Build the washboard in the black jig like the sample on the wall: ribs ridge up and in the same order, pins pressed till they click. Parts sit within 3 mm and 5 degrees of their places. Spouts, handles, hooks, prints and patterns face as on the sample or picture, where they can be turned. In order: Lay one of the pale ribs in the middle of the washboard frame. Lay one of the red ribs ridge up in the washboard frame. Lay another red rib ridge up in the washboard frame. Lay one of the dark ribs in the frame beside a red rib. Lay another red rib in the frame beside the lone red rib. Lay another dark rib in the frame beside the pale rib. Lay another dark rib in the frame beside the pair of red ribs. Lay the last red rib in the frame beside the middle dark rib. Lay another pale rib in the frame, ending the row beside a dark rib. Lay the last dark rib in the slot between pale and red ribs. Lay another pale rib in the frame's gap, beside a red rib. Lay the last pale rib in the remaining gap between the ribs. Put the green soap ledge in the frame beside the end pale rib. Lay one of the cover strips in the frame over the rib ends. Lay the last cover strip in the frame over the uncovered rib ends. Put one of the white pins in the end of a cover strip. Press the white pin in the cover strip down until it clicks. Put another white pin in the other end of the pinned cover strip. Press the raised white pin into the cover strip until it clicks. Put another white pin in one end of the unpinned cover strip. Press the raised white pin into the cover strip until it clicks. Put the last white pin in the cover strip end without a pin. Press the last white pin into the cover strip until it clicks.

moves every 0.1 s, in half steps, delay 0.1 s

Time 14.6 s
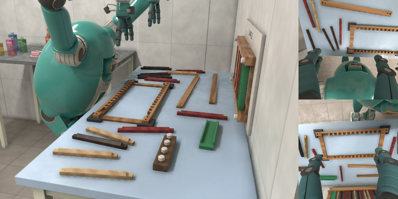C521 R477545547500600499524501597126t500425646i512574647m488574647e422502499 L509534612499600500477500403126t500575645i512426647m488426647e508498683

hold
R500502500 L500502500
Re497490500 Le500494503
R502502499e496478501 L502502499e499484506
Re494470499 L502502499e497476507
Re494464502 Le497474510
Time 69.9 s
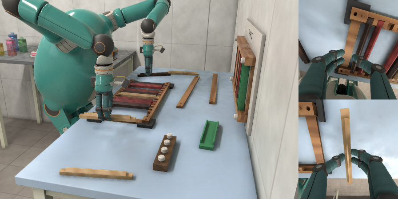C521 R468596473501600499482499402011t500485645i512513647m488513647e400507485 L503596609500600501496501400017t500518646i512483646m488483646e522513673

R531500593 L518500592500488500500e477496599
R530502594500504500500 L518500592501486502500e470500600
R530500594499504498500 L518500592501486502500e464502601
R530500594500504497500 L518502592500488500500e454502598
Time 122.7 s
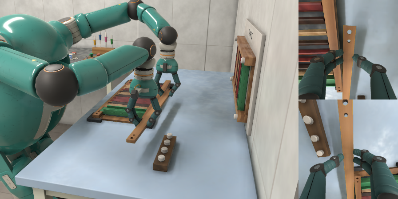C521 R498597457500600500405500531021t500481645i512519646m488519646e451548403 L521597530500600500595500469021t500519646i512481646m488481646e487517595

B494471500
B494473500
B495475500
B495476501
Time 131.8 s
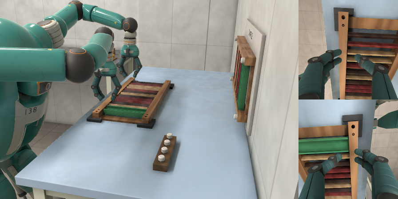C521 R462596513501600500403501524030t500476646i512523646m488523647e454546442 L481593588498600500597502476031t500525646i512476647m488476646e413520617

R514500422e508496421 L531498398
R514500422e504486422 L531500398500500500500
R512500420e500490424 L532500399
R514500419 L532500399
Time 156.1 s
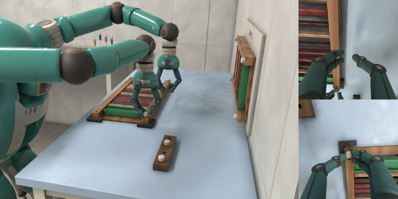C521 R500599488504600498403504524013t500485644i512515646m488515646e456543428 L523595535499600500597501476019t500519645i512483647m488482647e468521583

R476498504499500491500t500497501m500502501
R485502503498500494500
R492504503
R498506501t500499500
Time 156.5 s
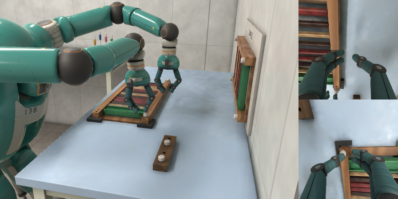C521 R496598489511599497404512524017t500483645i512517646m488517646e456543425 L523595535499600500597501476019t500519645i512483647m488482647e468521583

R500512500t500499500
R500518500
R499524498
R499530498
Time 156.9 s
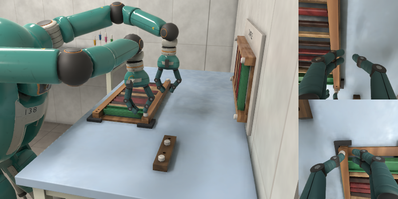C521 R496599489512599497404513524018t500482645i512517646m488517647e456543425 L523595535499600500597501476019t500519645i512483647m488482647e468521583

R500528500t500499501
R497530500t500498502
Rt500497503
R497530500
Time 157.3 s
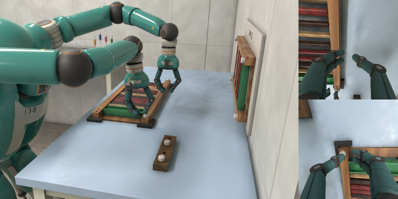C521 R496600489514599497404514524017t500483644i512517646m488517647e456544424 L522595535499600500597501476019t500519645i512483647m488482647e468521583

Rt500496503
Rt500496504
Rt500495504 Lt500502500i500497500m500498500
R497524500 L504496495
R497516500t500494504 L504492488t500502500
R498500497 L502492474
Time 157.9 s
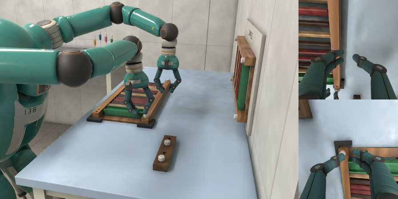C521 R496600489514599496404515524017t500483645i512517646m488517647e456544424 L522595534499600500597501476022t500520645i512481647m488481647e468521582

R496482491 L500494458
R493470463501500504500 L499494437
R488466438501500504500t500501499 L497496419
R484480421501500504500t500503498 L495500410501500502500
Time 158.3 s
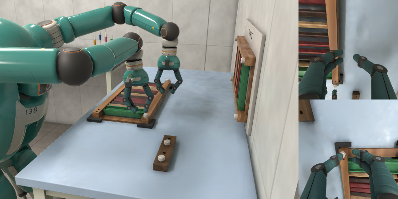C521 R495596486512599496404512524022t500478648i512517646m488517647e456542421 L523593525499600500597501476023t500521645i512480647m488480647e471520577

R482492415501500504500t500503498 L496500407
R482498415502500506500 L496500407e525494428
R480500416t500501499 L496500407
R480500416501500504500 L495502406
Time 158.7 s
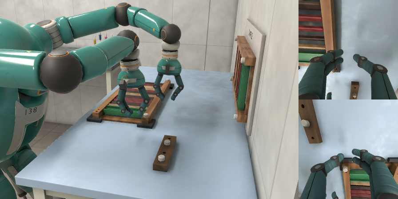C521 R491593468509600498403509524019t500481646i512517646m488517647e453541403 L521593505498600500597502476023t500521645i512480647m488480647e477520563

R480502416 L495504406501500502500
R483500417501500504500 L496502407
R483502417501500504500 L496500407
R483502417501500504500 L496500407
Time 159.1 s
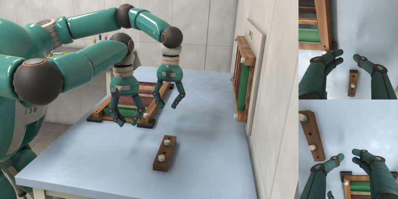C521 R486593450506600498403506524019t500482645i512517646m488517647e446542386 L520593484498600501597503476023t500521645i512480647m488480647e481522545

R482502415501500504500 L496502407
R482500415501500504500 L495502406498502501500
R481500418501500504500 L495502406
R481502418 L497504412501500502500
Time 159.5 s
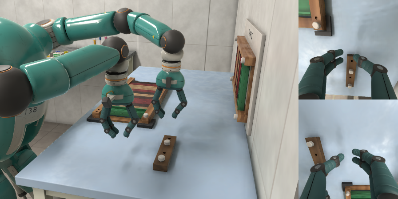C521 R482593431503600499403504524019t500482645i512517646m488517647e436542372 L519593464497600501597503476023t500521645i512480647m488480647e480525526

R484502421500500503500 L497508419
R486502434501500504500 L496512435
R488504452 L499516454
R494504470 L500518476
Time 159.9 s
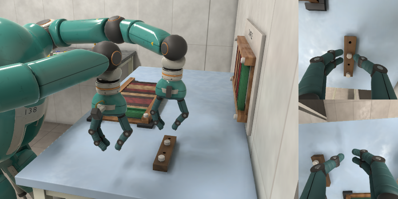C521 R478593414501600500403501524019t500482645i512517646m488517647e425541362 L518594446496600502597504476023t500521645i512480647m488480647e474530504

R497504482 L500516490
R500504490 L503510498
R499504496 L502506499
L500504500
